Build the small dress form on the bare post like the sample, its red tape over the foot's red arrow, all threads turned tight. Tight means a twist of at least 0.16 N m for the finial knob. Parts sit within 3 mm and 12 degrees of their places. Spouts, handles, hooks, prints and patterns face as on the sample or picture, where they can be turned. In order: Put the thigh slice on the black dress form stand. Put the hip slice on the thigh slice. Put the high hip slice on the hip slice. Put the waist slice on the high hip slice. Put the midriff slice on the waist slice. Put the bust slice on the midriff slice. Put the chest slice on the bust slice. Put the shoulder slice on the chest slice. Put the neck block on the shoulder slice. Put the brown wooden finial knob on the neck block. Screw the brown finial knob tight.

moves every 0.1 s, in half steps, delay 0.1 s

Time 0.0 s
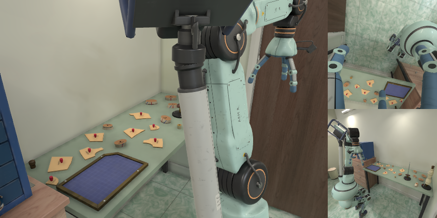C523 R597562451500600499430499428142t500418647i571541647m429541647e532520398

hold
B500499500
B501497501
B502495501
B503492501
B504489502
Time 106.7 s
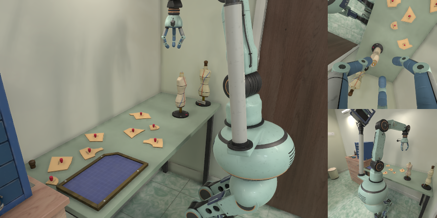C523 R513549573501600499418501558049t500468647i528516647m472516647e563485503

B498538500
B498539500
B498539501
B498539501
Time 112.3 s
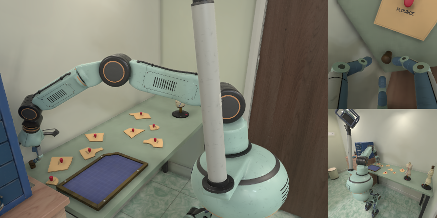C523 R363644464469593520498520402049t500467647i528516647m472516647e461550449

hold
R500502500t500506500i495497500m505497500
R500514500t500512500i489494500m510494500
R500528500502502501500t500512500i489494500m510494500
R499536502t500512500i490494500m511494500
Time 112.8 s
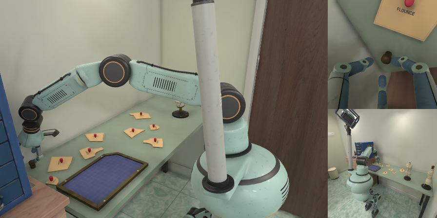C523 R363646464469593520499520402035t500475647i522513647m477513647e461552449

R500538500t500503499i495497498m505497498
R500528500t500504500i496498500m504498500
R502518501t500503499i496498499m503498499
R500510500t500508497i493496497m508495496
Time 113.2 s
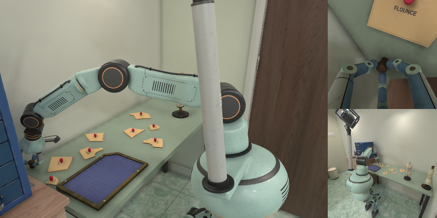C523 R363652464469593521498521402023t500480647i515509646m483510647e460555449

R500504500t500508496i493495496m510493495
hold
Rt500507497i494496497m509494496
hold
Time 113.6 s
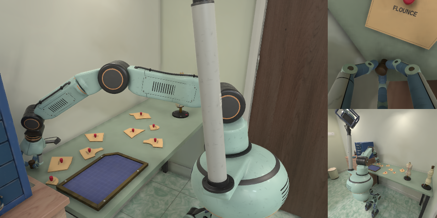C523 R363654464468593521498521402020t500481646i514508646m483510647e460556449

Rm508493496
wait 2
R500482500
R503458503
R516432518
R533420537500502500500
